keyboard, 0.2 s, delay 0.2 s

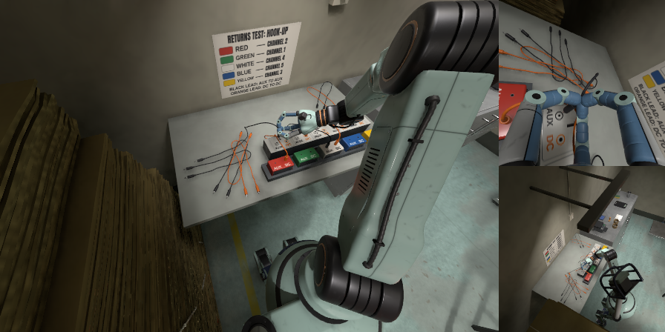R 113 486 484, -87 46 15, 13 -8 99, 0, tips 0 -10 133, 5 4 132, -5 4 133. Base. Camera 1503, 0 85 53, 100 0 0

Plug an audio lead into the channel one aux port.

-
